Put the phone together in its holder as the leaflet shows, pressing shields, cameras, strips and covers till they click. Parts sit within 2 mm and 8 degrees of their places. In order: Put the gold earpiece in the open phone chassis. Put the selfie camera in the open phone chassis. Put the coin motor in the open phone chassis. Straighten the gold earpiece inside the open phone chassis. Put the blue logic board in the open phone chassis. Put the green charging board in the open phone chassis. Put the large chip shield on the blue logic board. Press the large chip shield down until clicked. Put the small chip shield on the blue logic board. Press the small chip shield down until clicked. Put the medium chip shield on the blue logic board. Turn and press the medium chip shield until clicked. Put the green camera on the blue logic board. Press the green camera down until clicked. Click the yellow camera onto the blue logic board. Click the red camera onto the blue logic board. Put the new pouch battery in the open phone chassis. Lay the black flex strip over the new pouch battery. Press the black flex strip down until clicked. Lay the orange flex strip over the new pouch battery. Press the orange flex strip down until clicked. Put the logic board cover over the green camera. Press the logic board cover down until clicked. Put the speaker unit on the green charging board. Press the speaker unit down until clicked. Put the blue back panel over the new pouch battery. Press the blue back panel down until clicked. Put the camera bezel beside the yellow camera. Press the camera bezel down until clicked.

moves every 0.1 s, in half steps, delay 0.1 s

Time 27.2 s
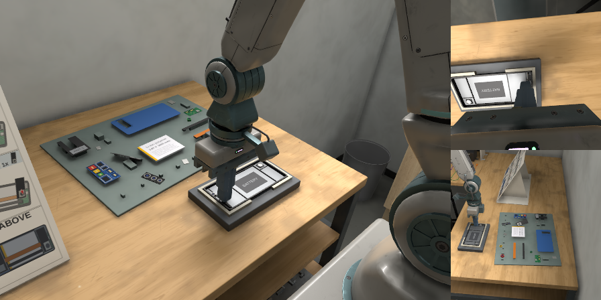C534 R508611378500600500426500432000e539475348

R489490496
hold
R500500500
hold
hold
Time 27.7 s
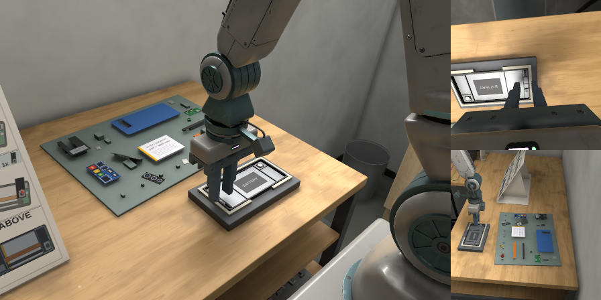C534 R507610377500600500426500432022e539475347

hold
R500498500500494500497
R500496500500484500500
R501492498500468500500
R504490498500452500500
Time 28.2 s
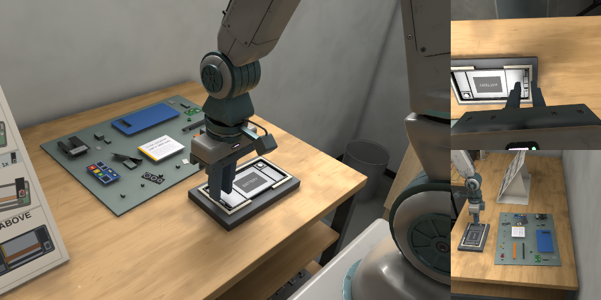C534 R507609377500600500435500424019e540474347

R507492497500442500500
R508494495500438500500
R508496495500436500500
R508498495500434500500
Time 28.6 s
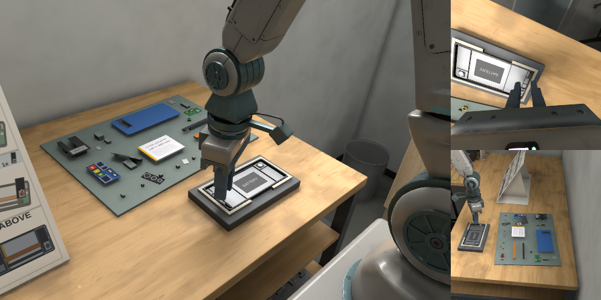C534 R508608376500600500475500403019e544473348

R509500493500434500500
R509500493500436500500
R509500493500436500500
R508502495500436500500
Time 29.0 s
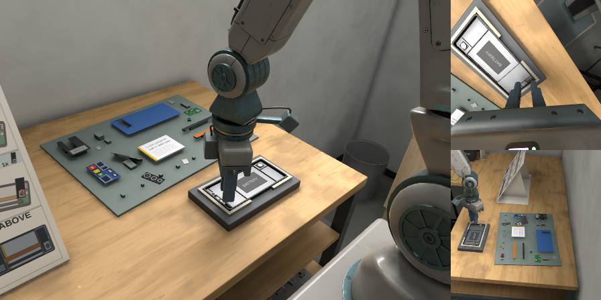C534 R510608375499600500524500403019e547473349

R508506495500438500500
R507508497500442500500
R504508498500454500500
R503506499500468500500
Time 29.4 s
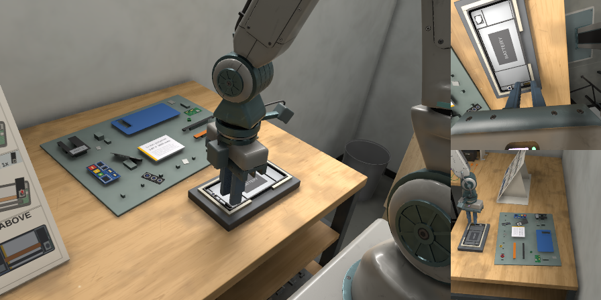C534 R511609374499600500561501421019e548473351

R501504498501484498500
R500502500500494500500
R500500500
hold
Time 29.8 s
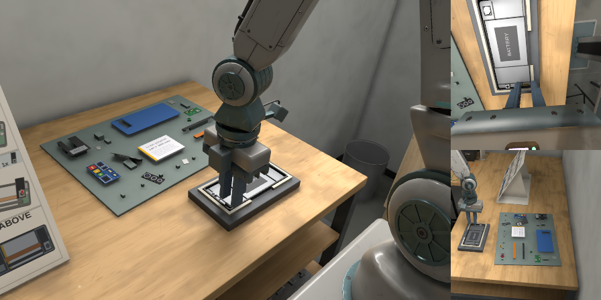C534 R511610374499600500568501426019e548474352

hold
hold
R500508500
R500516500
R500514500
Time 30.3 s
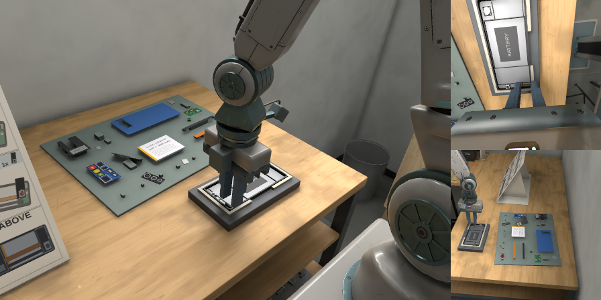C534 R512611374499600500567501426019e547474353

R500506500
hold
hold
R500502500500500500492
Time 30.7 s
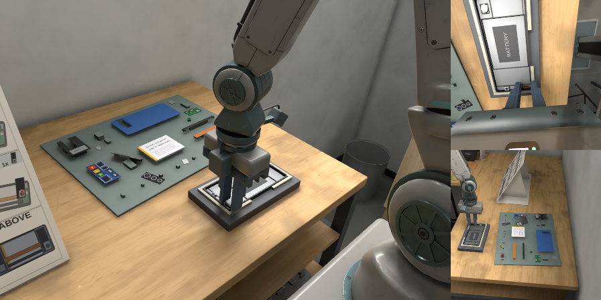C534 R511612374499600500567501426019e547475354

hold
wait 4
R500500500
R500498500
R500494500
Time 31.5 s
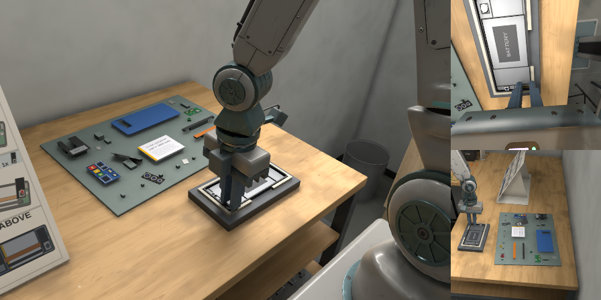C534 R511612374499600500567501426013e547475354

R500488500501500498500
R502486501505500496500
R501488503508500491500
R500490504516500481500
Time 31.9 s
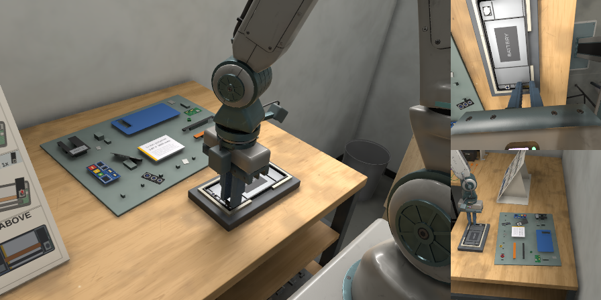C534 R512609374501600502567501426013e547473350

R499492509524500472500
R501494510529500466500
R503498511531500467500
R500500512531500467500
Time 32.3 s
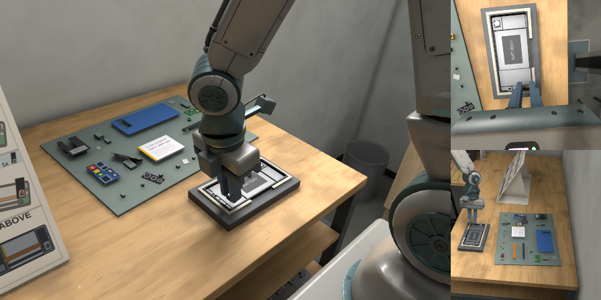C534 R512608376522596520568500426013e535475345

R500500512532500466500
R500502512532500466500
R501502510531500467500
R501502510526500471500
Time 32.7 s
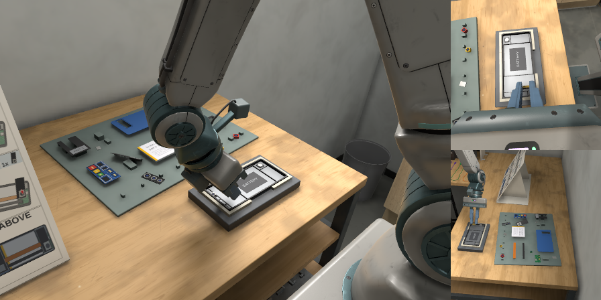C534 R512609378544580540568500426013e519482342

R499502509522500476500
R501502505514500485500
R502502501507500492500
hold
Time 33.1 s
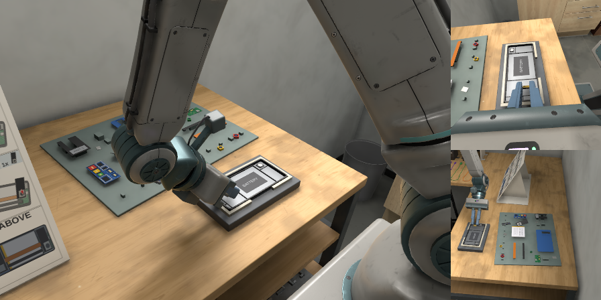C534 R512609380555567551568501426013e511488341

hold
hold
hold
R501506503
R501512503
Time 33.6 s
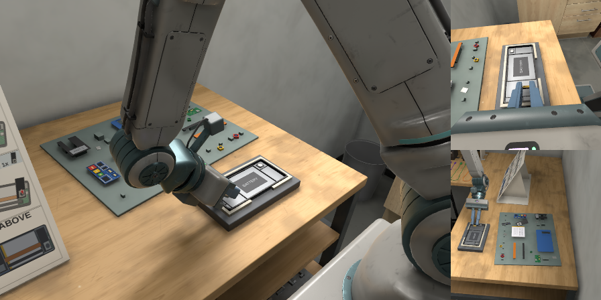C534 R512609380555566551568500426013e510488341

R501512503
hold
hold
R500500500500500500508
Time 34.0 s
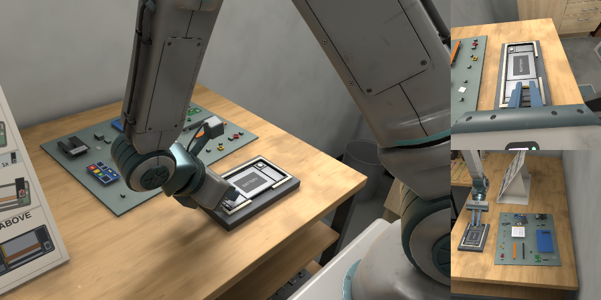C534 R512611380555566551568500426013e509489342

hold
hold
hold
R501496498
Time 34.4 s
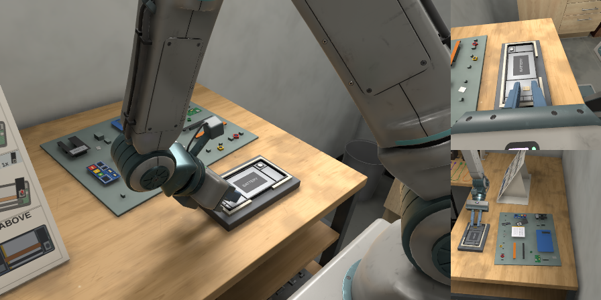C534 R512611380555566551568500426021e509489342

R501492498
R502492501499500502500
R502494501495500509500
R500496500489500514500
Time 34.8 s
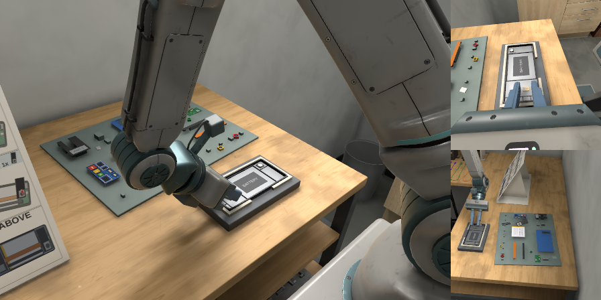C534 R512610380554567550568501426021e512487342

R502496501481500521500
R502498501474500529500
R502498501472500532500
R502498501470500531500
